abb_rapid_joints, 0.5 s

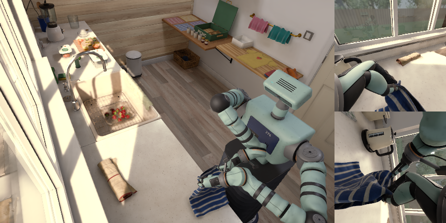R joints 124 14 -97 120 119 -129 157, 342 14 1123, 28 -51 -81, 96 19 22, 1, tips 13 29 105, 17 42 105, 4 43 106. L joints 76 57 -69 120 66 -59 121, 470 20 1124, -2 -63 -78, -100 2 1, 0, tips 12 -29 105, 17 -39 104, 4 -39 104. Torso joints 338. Base. Camera 938 397 2063, -41 -62 -67, -86 51 6
T_ROB_R: MoveAbsJ [124.3,13.8,-97.0,119.7,119.0,-129.1,156.8], vmax, fine, tool0;
T_ROB_R: g_MoveTo 0.7;
T_ROB_R: Set_thumb [13.1,29.4,105.3];
T_ROB_R: Set_index [17.2,42.1,105.4];
T_ROB_R: Set_middle [4.1,43.3,105.6];
T_ROB_L: MoveAbsJ [76.2,56.9,-68.9,119.8,65.8,-58.7,120.8], vmax, fine, tool0;
T_ROB_L: g_MoveTo 0.0;
T_ROB_L: Set_thumb [11.8,-28.5,104.6];
T_ROB_L: Set_index [16.8,-39.0,104.4];
T_ROB_L: Set_middle [4.0,-39.1,104.2];
Set_torso [337.6];
Set_base [0.0,0.0,0.0];

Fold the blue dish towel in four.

T_ROB_R: MoveAbsJ [129.6,24.7,-89.7,124.6,126.6,-128.4,154.0], vmax, fine, tool0;
T_ROB_R: g_MoveTo 0.0;
T_ROB_R: Set_thumb [15.3,53.7,95.6];
T_ROB_R: Set_index [16.2,26.9,98.1];
T_ROB_R: Set_middle [4.2,35.0,101.5];
T_ROB_L: MoveAbsJ [90.7,54.6,-69.5,117.5,84.2,-69.6,120.7], vmax, fine, tool0;
T_ROB_L: Set_thumb [15.4,-51.1,95.6];
T_ROB_L: Set_index [16.2,-26.3,98.5];
T_ROB_L: Set_middle [4.2,-34.5,101.4];
Set_base [-0.1,0.0,0.0];
